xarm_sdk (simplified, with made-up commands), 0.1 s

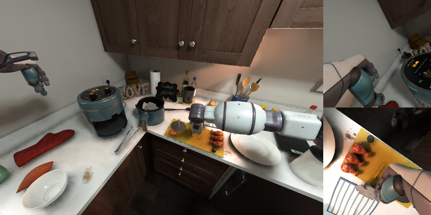R 705 -274 1000, 82 -41 -39, -35 18 -92, 0, tips 22 59 150, 24 77 153, 9 56 79. L 599 549 1330, 21 13 -97, -82 -51 -25, 49, tips 22 -23 153, 30 -93 154, 6 -93 154. Base. Head 0 36. Camera 140 0 1546, 81 0 -59, 0 -100 0
right.set_servo_cartesian([704.6, -274.1, 999.9, -113.3, 0.0, -116.4])
right.set_gripper_position(0)
right.move_thumb(22.1, 59.3, 150.2)
right.move_index(23.7, 77.1, 153.1)
right.move_middle(8.5, 55.8, 78.9)
left.set_servo_cartesian([599.4, 549.5, 1330.0, -165.4, 0.0, -58.3])
left.set_gripper_position(353)
left.move_thumb(21.5, -23.2, 152.9)
left.move_index(29.7, -93.1, 154.2)
left.move_middle(6.0, -92.9, 154.5)
base.move(0.0, 0.0, 0.0)
head.move(0.0, 36.0)

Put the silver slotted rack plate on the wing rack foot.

right.set_servo_cartesian([704.5, -274.6, 1005.1, -105.7, 0.1, -116.4])
right.set_gripper_position(1)
right.move_thumb(22.4, 65.8, 147.7)
right.move_index(24.7, 68.1, 150.1)
left.set_servo_cartesian([599.2, 549.5, 1330.0, -165.3, 0.0, -58.2])
left.set_gripper_position(350)
left.move_thumb(21.7, -23.1, 152.9)
left.move_index(29.6, -93.1, 154.2)
left.move_middle(6.0, -93.0, 155.0)
base.move(0.0, 0.1, 0.0)
